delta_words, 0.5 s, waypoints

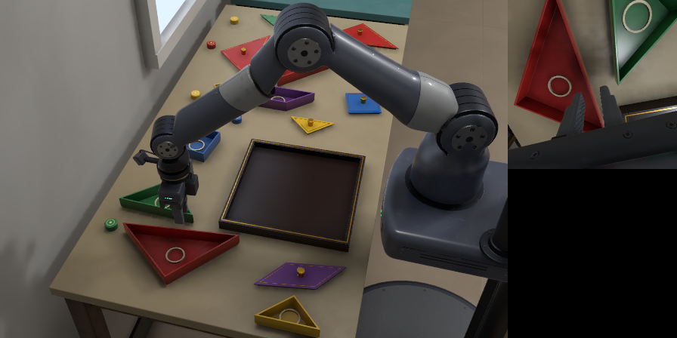R -181 994 916, 0 100 0, 16 0 99, 24. Base. Camera 1075, -1 68 73, 100 2 0

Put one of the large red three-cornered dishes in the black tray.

R left 7 down 46 near 6 ccw 1 B500500500
